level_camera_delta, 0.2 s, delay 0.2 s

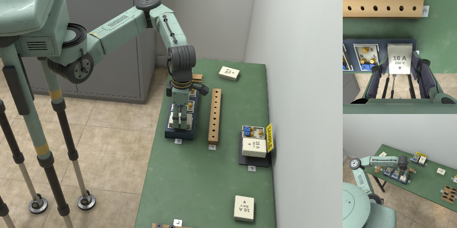R 37 926 940, 1 100 0, -13 0 -99, 53. Base. Camera 993, 0 70 72, 100 -1 0

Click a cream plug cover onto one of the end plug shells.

R500501500500500501515 B500500500
